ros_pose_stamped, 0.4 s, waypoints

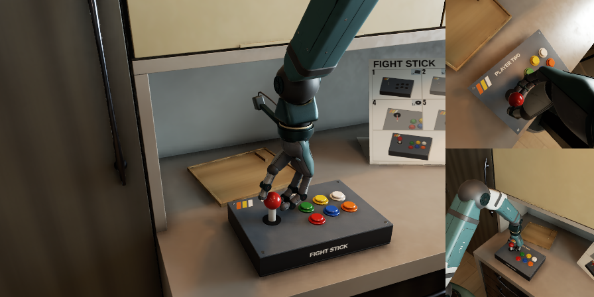R 549 -100 102, 15 58 -80, -20 -77 -60, 37, tips 15 20 124, 24 72 126, 7 72 125. Camera 78 362 519, 73 -53 -42, -60 -80 -4
pose: {position: {x: 0.5490, y: -0.1001, z: 0.1024}, orientation: {x: -0.941, y: 0.120, z: -0.038, w: 0.315}}
gripper: {position: 0.0372}
thumb: {thumb_x: 0.0150, thumb_y: 0.0202, thumb_z: 0.1245}
index: {index_x: 0.0242, index_y: 0.0723, index_z: 0.1256}
middle: {middle_x: 0.0066, middle_y: 0.0724, middle_z: 0.1251}

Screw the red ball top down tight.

pose: {position: {x: 0.5513, y: -0.0994, z: 0.1022}, orientation: {x: -0.890, y: -0.328, z: 0.111, w: 0.297}}
gripper: {position: 0.0376}
thumb: {thumb_x: 0.0149, thumb_y: 0.0206, thumb_z: 0.1245}
index: {index_x: 0.0242, index_y: 0.0727, index_z: 0.1256}
middle: {middle_x: 0.0066, middle_y: 0.0721, middle_z: 0.1250}
